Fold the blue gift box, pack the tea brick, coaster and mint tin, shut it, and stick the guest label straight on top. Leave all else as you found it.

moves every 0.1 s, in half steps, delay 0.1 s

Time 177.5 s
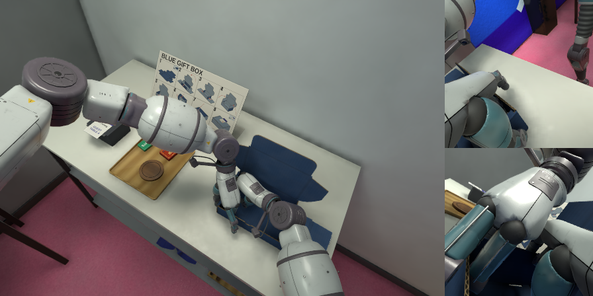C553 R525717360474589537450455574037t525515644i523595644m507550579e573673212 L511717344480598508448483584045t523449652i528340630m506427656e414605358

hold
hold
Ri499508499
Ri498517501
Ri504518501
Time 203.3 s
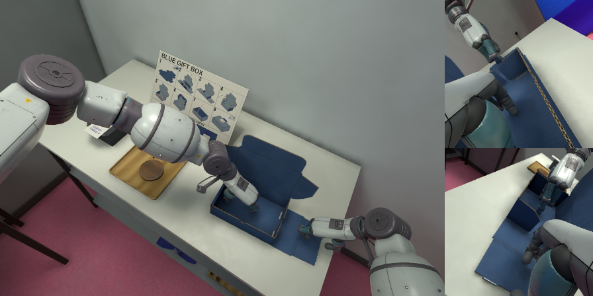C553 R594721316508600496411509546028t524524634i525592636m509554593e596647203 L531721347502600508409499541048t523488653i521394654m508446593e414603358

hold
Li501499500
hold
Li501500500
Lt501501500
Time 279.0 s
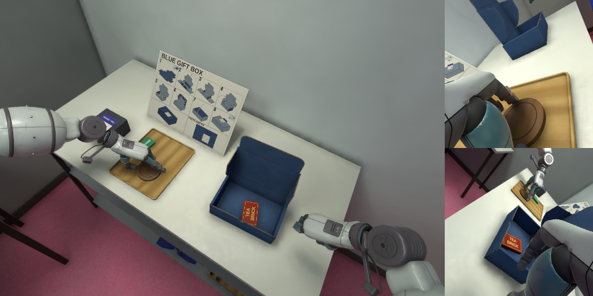C553 R577690311512597522414500550023t521528653i523589654m508554593e604633179 L438724383516599500401516500050t524479635i530370653m508446593e326619327

Li499509503
hold
L500504498500502504500
L502496498499502512500
L504490496499500520500
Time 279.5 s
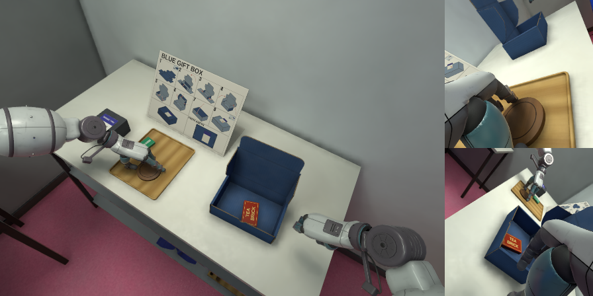C553 R577690311512597521414500550023t521528653i523589654m508554593e604633179 L438724383515599500401515500050t523478634i530369653m508446593e326619327

L504486498500500524500
L506484498500500526500
L506484498500500526500
L506484498498500526500
L506482500498500526500
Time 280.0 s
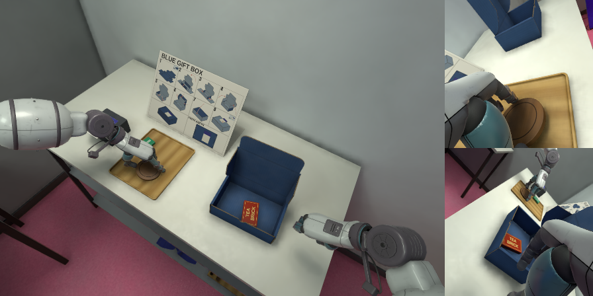C553 R577690311512597521414500550023t521528653i523589654m508554593e604633179 L438720382494600500400494500050t523478634i530369653m508446593e331614332

L506484500500500524500
L506490500501500514500
L504496500
L500500500500500502500
hold
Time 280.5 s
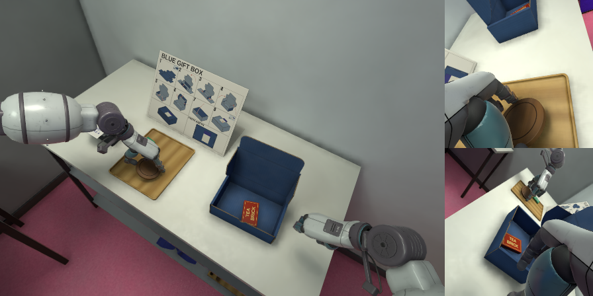C553 R577690311512597521414500550023t521528653i523589654m508554593e604633179 L439718383480598500402480500050t523478635i530370653m508446593e334614335

hold
hold
hold
L493500485
L486500471
L481500463
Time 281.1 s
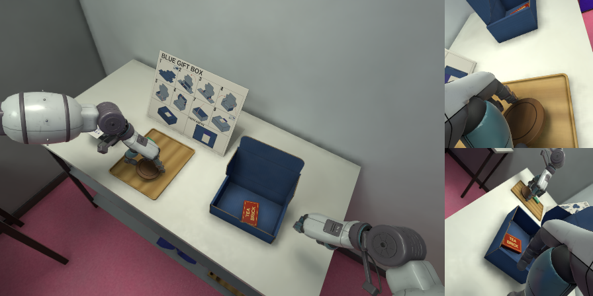C553 R577690311512597521414500550023t521528653i523589654m508554593e604633179 L438718382480598500402480500050t523478635i530370653m508446593e333613335

L483500461
L481500463
L482500467498500498500
L484504477499500492500
L487510485499502484500
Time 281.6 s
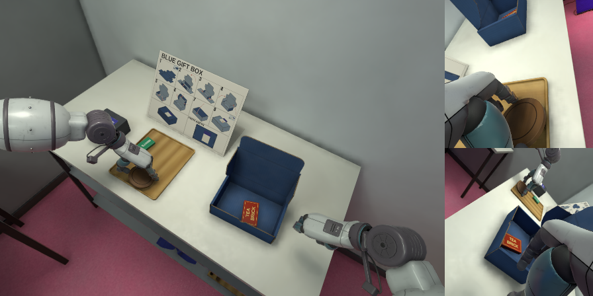C553 R577690311512597522414500550023t521528653i523589654m508554593e604633179 L433718372480598500402480500050t523478635i530370653m508446593e327611330

L489516491500502478500
L490518497500500474500
L492520501500500472500
L494518502500500474500
L496512502501500484500
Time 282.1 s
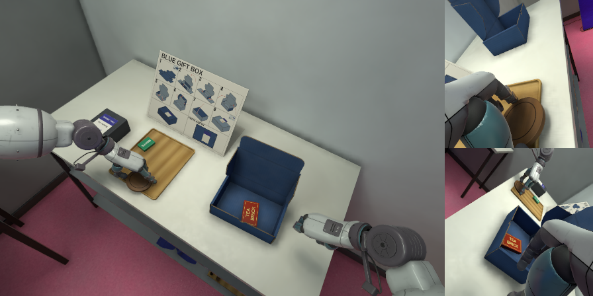C553 R577690311512597522414500550023t521528653i523589654m508554593e604633179 L432721370500600500400500501050t523478635i530370653m508446593e321611325

L498508500500500494500
hold
L500504500
Lt500499500i501489495
Li502491496
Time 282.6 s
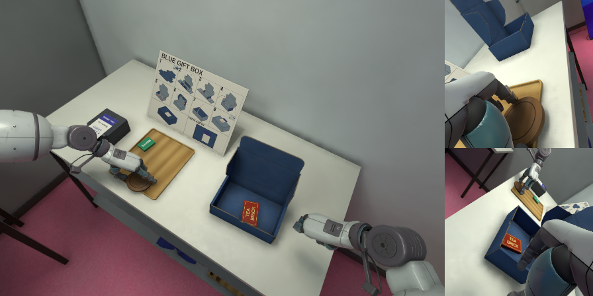C553 R577690311512597521414500550023t521528653i523589654m508554593e604633179 L431722370508600500400508501050t524478635i530369653m508446593e320611323

Li503492496
Lt500501500i503486493
Li501491495
Li499494497
hold
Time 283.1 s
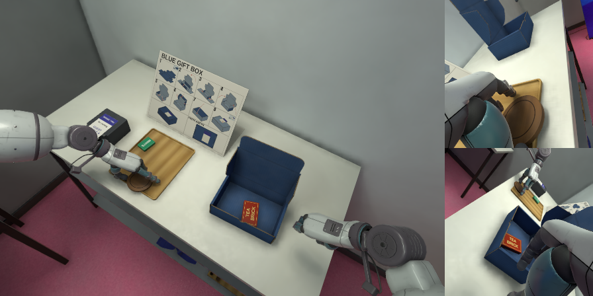C553 R577690311512597521414500550023t521528653i523589654m508554593e604633179 L431723370507600500400507501059t524478634i533353645m508446593e320611323

hold
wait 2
L498476500500504502500e496484500
L496452502500510502500e494474500
L498448506502518504500
L502468504500526506500
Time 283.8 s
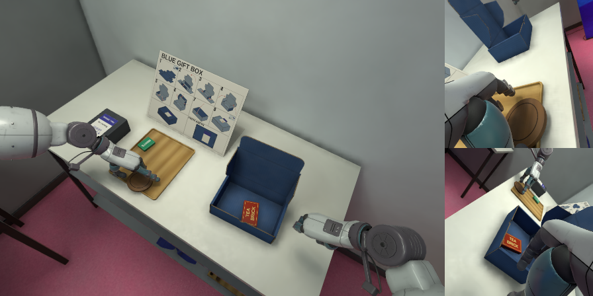C553 R577690312512597522414500550023t521528653i523589654m508554593e604633179 L431718371506600500400506504059t524479634i532352645m508446593e319609323

L504480506499530508500
L505480508499528508500
L504488506500518506500
hold
hold
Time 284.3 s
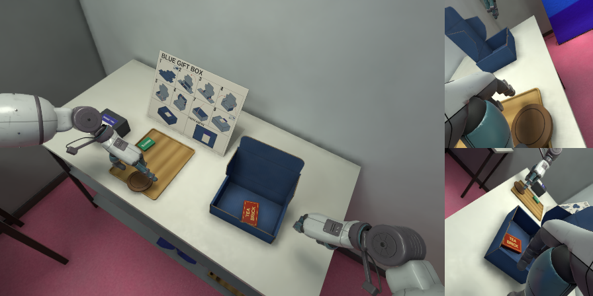C553 R577690312512597521414500550023t521528653i523589654m508554593e604633179 L432712372501600500403501526059t524479634i532352645m508446593e322609326

hold
hold
L500500500
Lt500500502i500501501m500500501
Lt500505509i499505503m499499514
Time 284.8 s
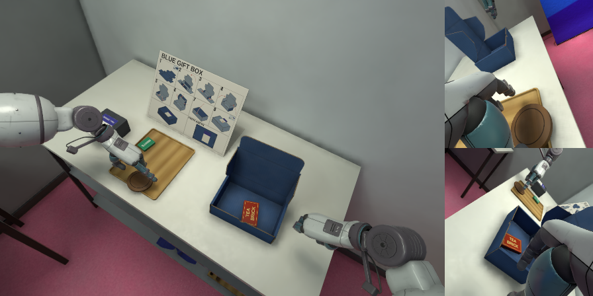C553 R577690311512597521414500550023t521528653i523589654m508554593e604633179 L431712372501600500404501526059t524479634i532352645m508446593e323609327

Lt499517517i499511506m498485539
Lt498530516i498515507m497450557
Lt498528509i499513506m498434547
Li499508503m499445522
Lt500508498m500470502
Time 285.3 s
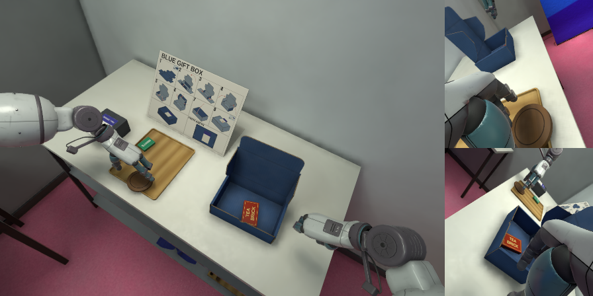C553 R577690311512597521414500550023t521528653i523589654m508554593e604633179 L431712372501600500403501526100t521506654i530367652m505405651e323609327

Lm500484499
hold
hold
L502500500500502500500t500497501i500502501m500501500
L508502497496510500500t500493501i500507501m500505500
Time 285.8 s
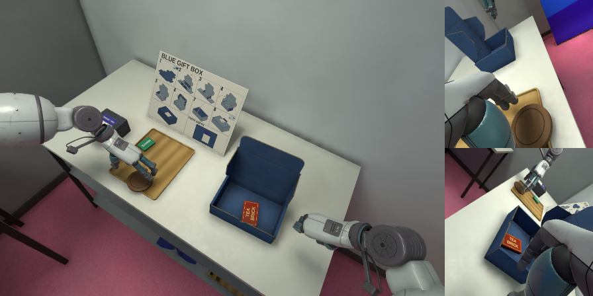C553 R577690311512597521414500550023t521528653i523589654m508554593e604633179 L431712372501600500403501526119t521514652i530370653m505370654e323609327

L515504493494518502500
L519506491492524503500m500505500
L521506489490524503500t500496501i500501500m500502500
L521506489490524503500t500500501m500502500
L517506491492522503500
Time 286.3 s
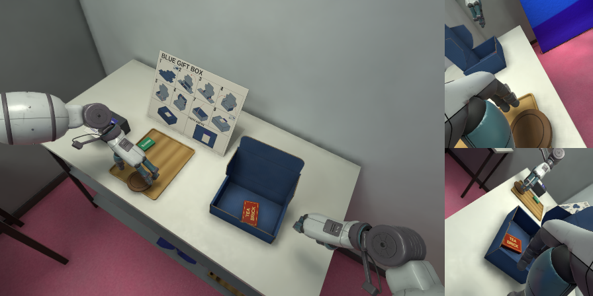C553 R577690311512597521414500550023t521528653i523589654m508554593e604633179 L435713370499600494409501541110t521507653i530378655m505376654e328613331

L510502495494514504500t500501500
Li500499500
hold
hold
hold
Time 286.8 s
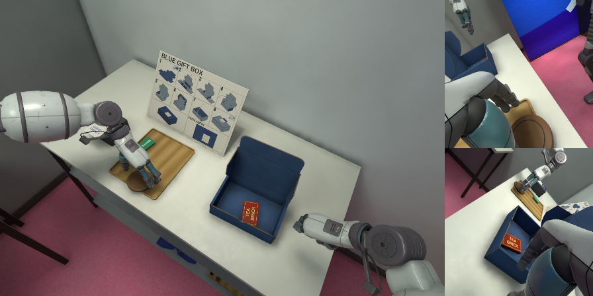C553 R577690311512597521414500550023t521528653i523589654m508554593e604633179 L437713368496599490414502550110t521507654i530377655m505376654e333616334

L496516500
L492530499
L492534499
L496528502
L500516502
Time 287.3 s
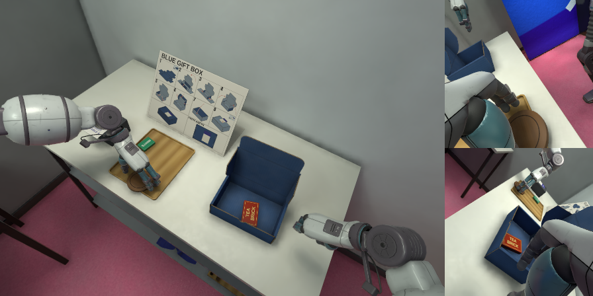C553 R577690311512597521414500550023t521528653i523589654m508554593e604633179 L436718368496599490413502550110t521507654i530377655m505376654e334617334

L500508498
hold
hold
L500500500
hold
Lt500498500i500503500m500504500
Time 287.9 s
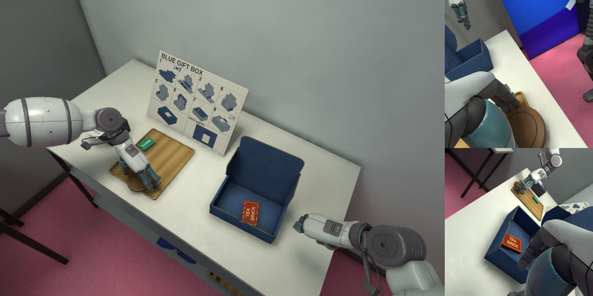C553 R577690311512597521414500550023t521528653i523589654m508554593e604633179 L436720368496599490413502550110t521507654i530377655m505376654e334618334

Lt500496500i500505500m500505500
Lm500505500
Lt500497500i500504500m500505500
Lt500497500i500504500m500505500
Li500504500m500505500
Lt500497500i500504500m500505500
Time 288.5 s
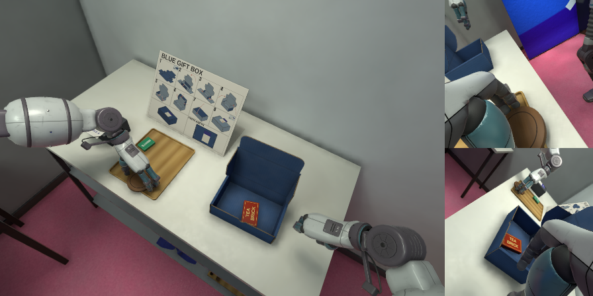C553 R577690311512597521414500550023t521528653i523589654m508554593e604633179 L436720368496599490413502550098t522502654i530384655m506384654e334618334

Lt500497499i500504500m500505500
Li500504500m500505500
Lt500502500i500504500m501500500
Lt500497501i500501500m500501500
Lt500489501i500504500m500502500
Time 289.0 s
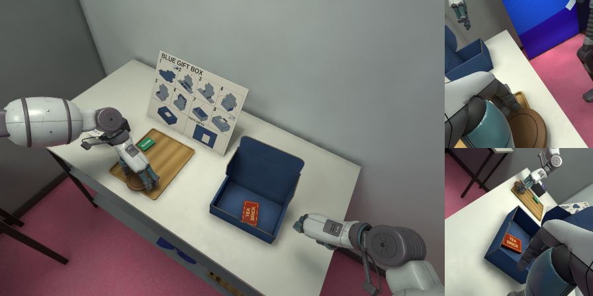C553 R577690311512597521414500550023t521528653i523589654m508554593e604633179 L436720368496599490413502550091t522500653i530389655m506389654e334618334

Lt500481501i500507501m500505500
Lt500481501i500510501m500506500
Lt500483500i500511500m500507499
hold
hold
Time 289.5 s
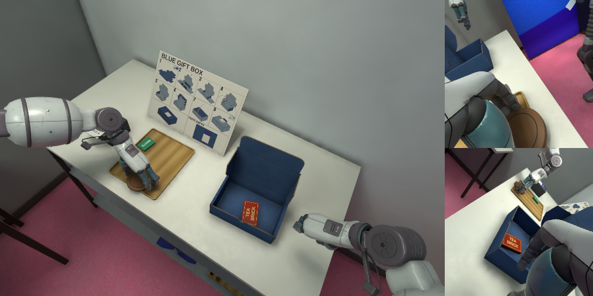C553 R577690311512597521414500550023t521528653i523589654m508554593e604633179 L436720368496599490413502550088t521497654i530389655m506389655e334618334

hold
hold
L500492500
L500482500
L500466500e492480501
L500458500
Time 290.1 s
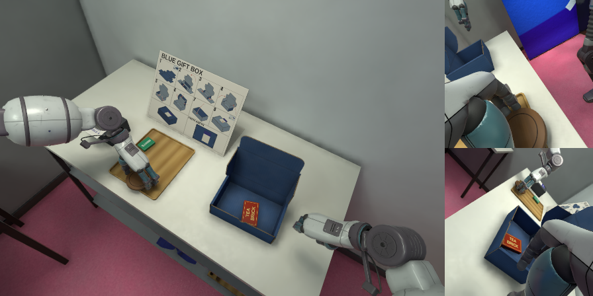C553 R577690311512597521414500550023t521528653i523589654m508554593e604633179 L436718368496599490413502550088t521498653i530390655m506389654e334618334

L500468502
L500486500
hold
hold
L502456500
